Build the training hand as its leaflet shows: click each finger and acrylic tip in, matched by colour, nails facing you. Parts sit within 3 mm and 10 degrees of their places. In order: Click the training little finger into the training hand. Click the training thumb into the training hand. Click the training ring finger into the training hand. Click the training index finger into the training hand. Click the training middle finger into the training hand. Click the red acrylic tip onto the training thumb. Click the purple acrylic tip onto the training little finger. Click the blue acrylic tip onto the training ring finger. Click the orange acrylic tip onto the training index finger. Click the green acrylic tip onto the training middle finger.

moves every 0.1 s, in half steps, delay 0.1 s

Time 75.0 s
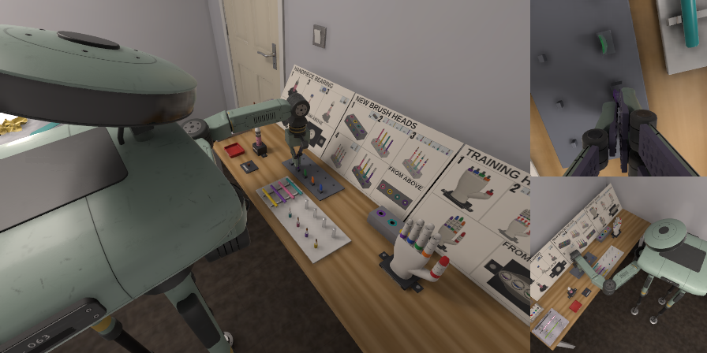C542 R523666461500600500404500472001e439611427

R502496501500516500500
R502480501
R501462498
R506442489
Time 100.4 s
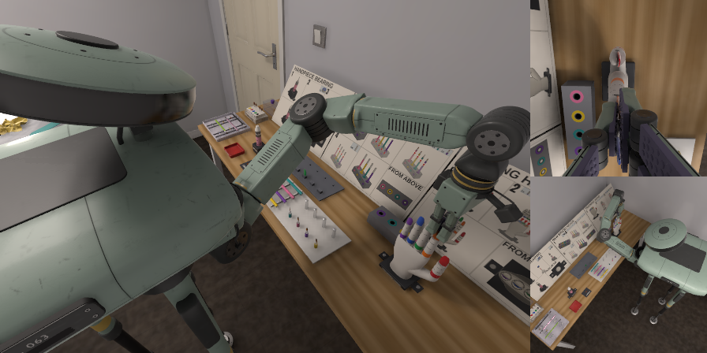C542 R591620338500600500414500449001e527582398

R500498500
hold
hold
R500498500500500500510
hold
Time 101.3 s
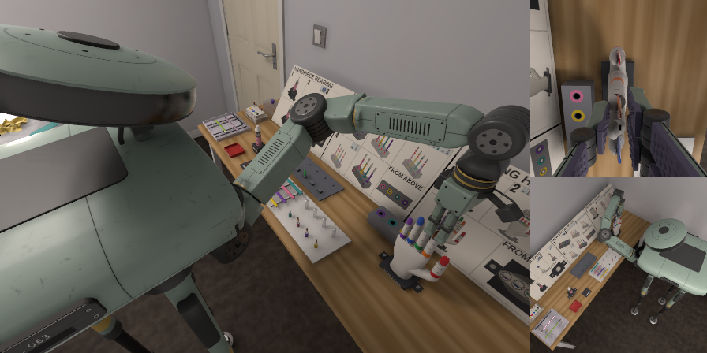C542 R591620338500600500414500449016e528582398

R488466493
R472472483
R455486480
R442496480
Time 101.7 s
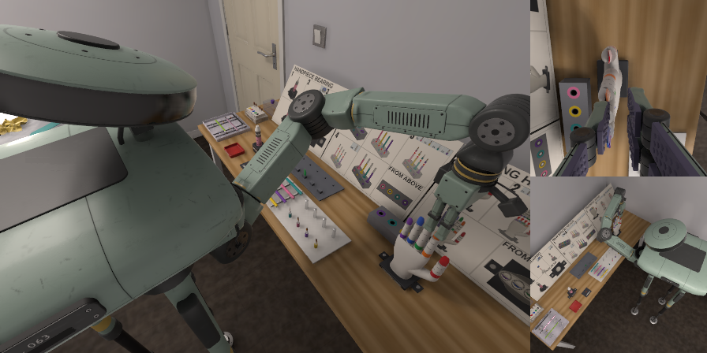C542 R587614336500600500414500449016e526580397

R440508499
R447516532
R454524566
R458530586
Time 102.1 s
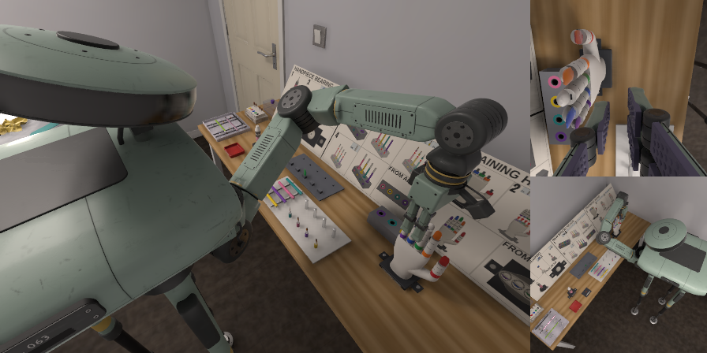C542 R576616339501600500414501449016e520579403

R458532596
R457532601
R457532601
R458532599
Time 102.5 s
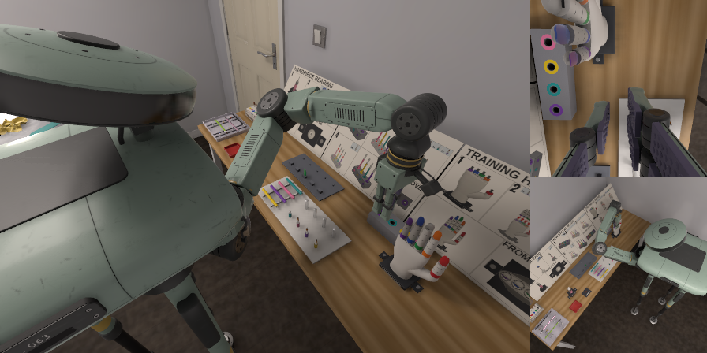C542 R567623359501600500414500449016e506586417

R458532599502502501500
R457532601e404516532
R456532598e402510525
R456530598e408516520
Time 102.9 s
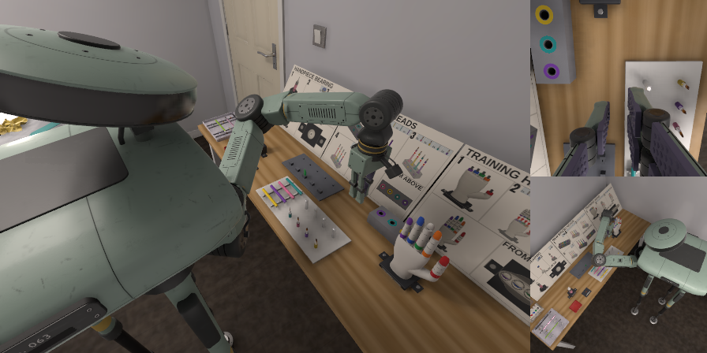C542 R558629379500600500414500450016e488593426

R458532599e407508511
R458534599e412508505
R458532599e419514503
R459532598e422502495
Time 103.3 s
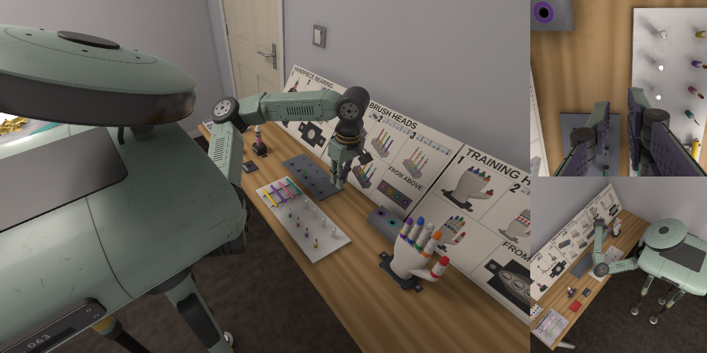C542 R550636400500600500414500450016e469595429

R458530599e429502493
R455530600e437518496
R456532598e447532499
R458532599
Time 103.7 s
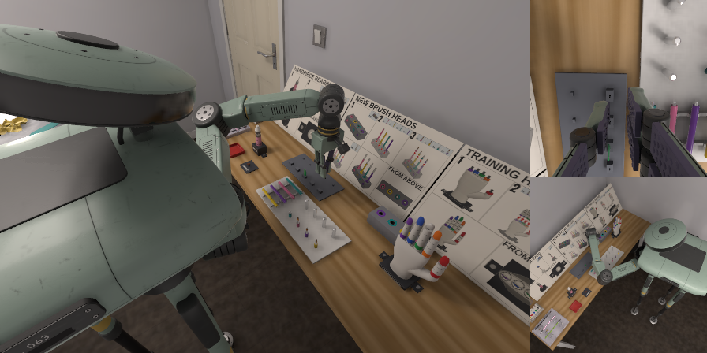C542 R541642420500600500414500450016e454598429

R459532598
R459532595e463508492
R464534581e469490488
R471534563e478498493
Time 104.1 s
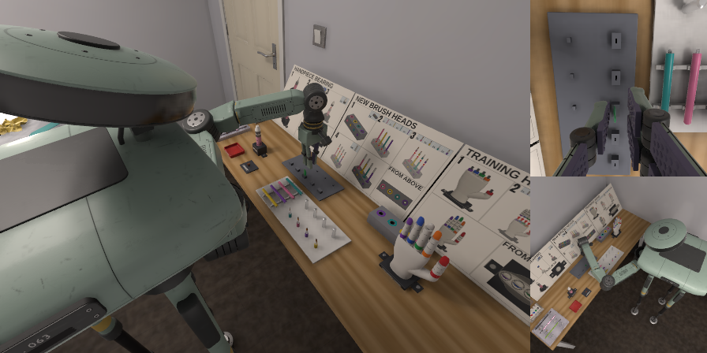C542 R533649440500600500414500450016e445603428

R482534542e490512500
R492534519500502500500e492516501
R499524504
hold
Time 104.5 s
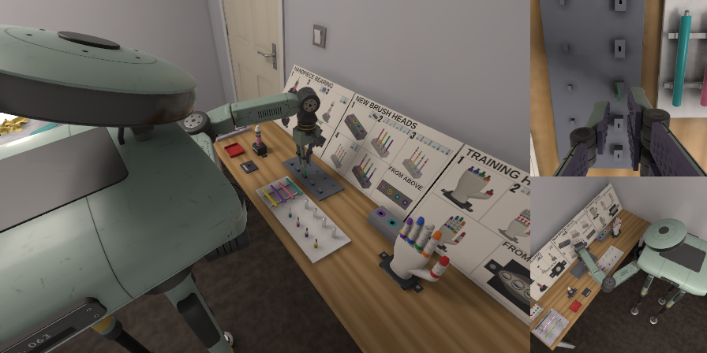C542 R529656448500600500413500450016e442604427

hold
hold
R500516500
R499534502
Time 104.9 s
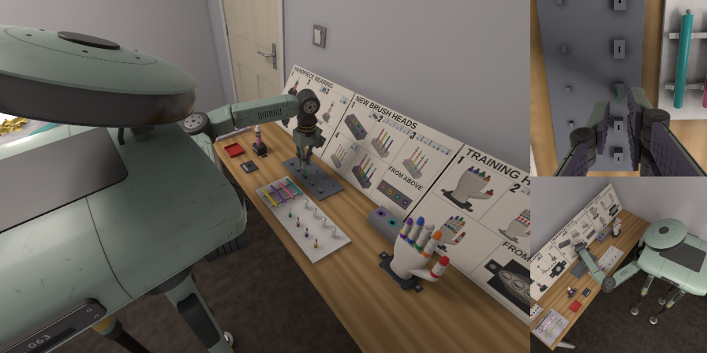C542 R529657447500600500413500451016e442605427

R499540502
R500532500
R500516500
hold
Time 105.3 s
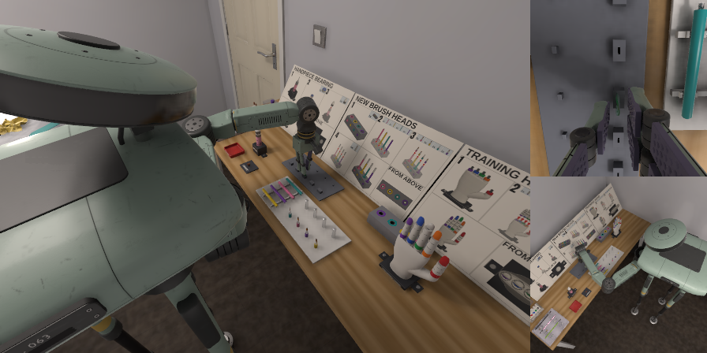C542 R529664448500600500413500451016e441608428

R500500500
R500500500500500500484
hold
hold
hold
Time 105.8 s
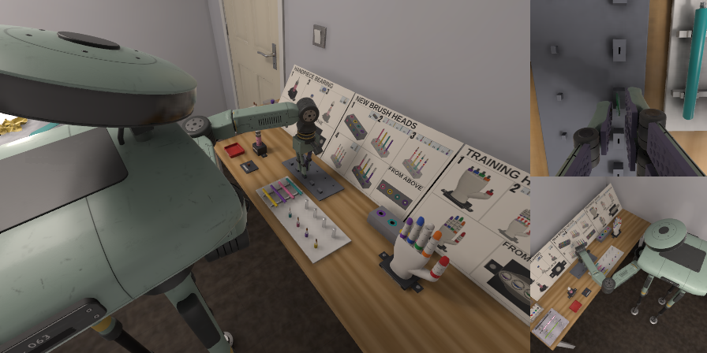C542 R529664448500600500413500451008e441609428

hold
hold
hold
hold
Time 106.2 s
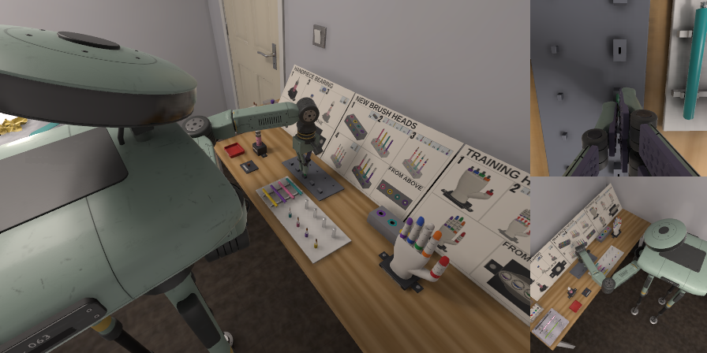C542 R529664448500600500413500451001e441609428

hold
hold
R500482500
R500460497
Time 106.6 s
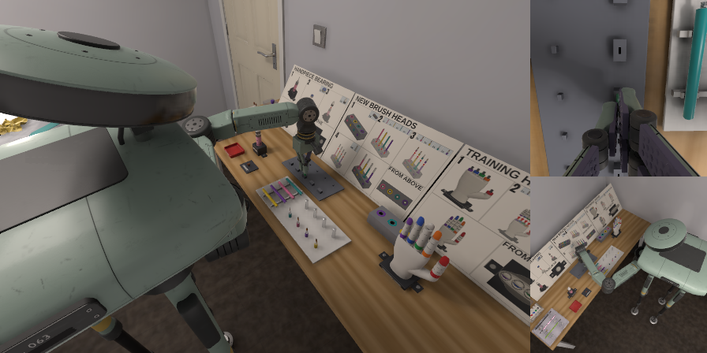C542 R529664448500600500413500451001e441609428

R505436487
R512426471
R523432444
R533446419
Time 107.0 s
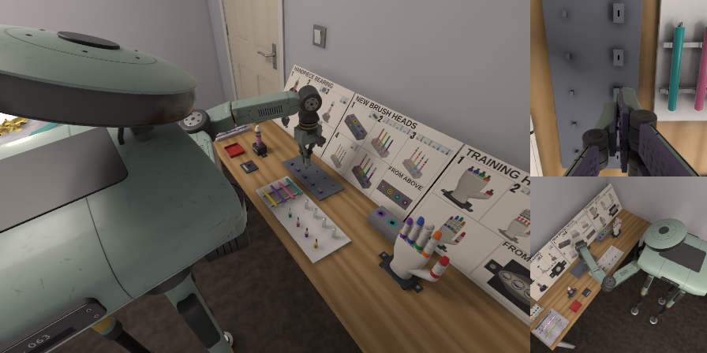C542 R531651444500600500413500450001e442603427

R539458401
R541462395
R541462395
R541462395
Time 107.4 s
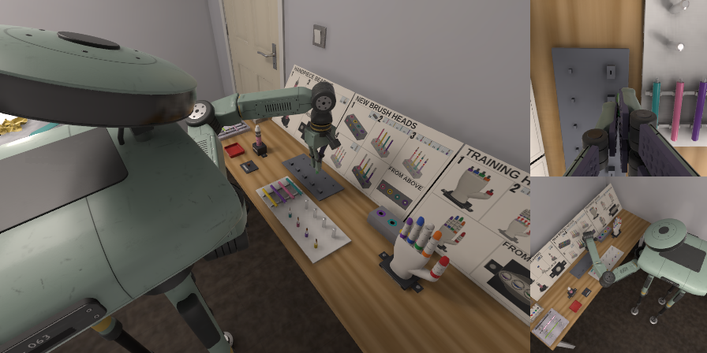C542 R539642423500600501413500450001e448595426

R542464398
R542464398
R540464400
R540464397e574486499
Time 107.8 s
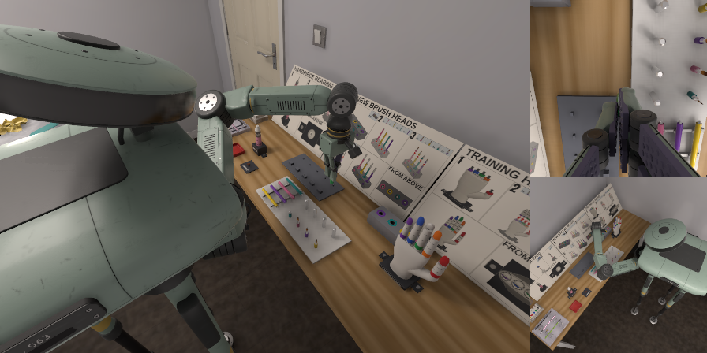C542 R547634402500600501413500451001e459588425

R543462396498498499500e582490498
R543464396e591494495
R543462396e594490487
R541464395e596486478
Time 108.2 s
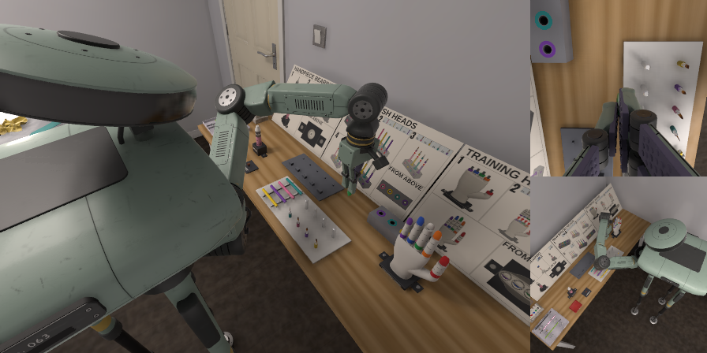C542 R555627381500600500414500450001e475584424

R542464398500500500500e599492474
R540464397e598486465
R541464395e591478455
R542462398e595486450
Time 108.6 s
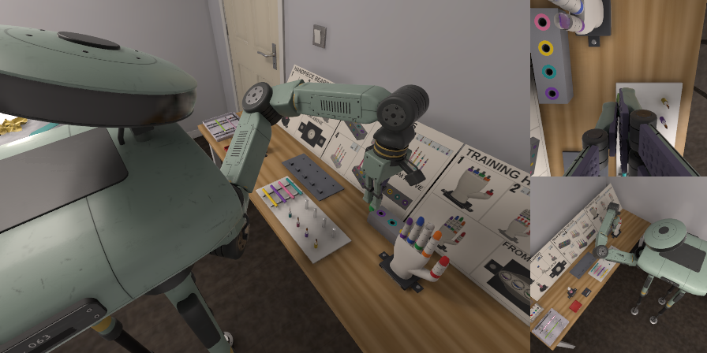C542 R563619360499600500414500450001e496581418

R541464402e590490446
R543468412e577486443
R551474438e572502450
R559484470e564518464
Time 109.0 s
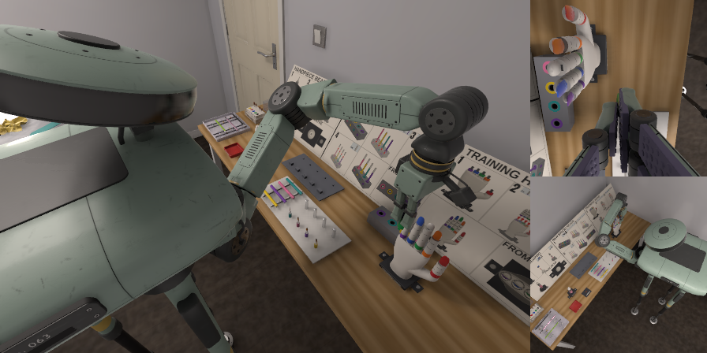C542 R572612340499600501414500450001e514577406

R566496503498498499500e546520477
R561502522
R547504527
R531502519
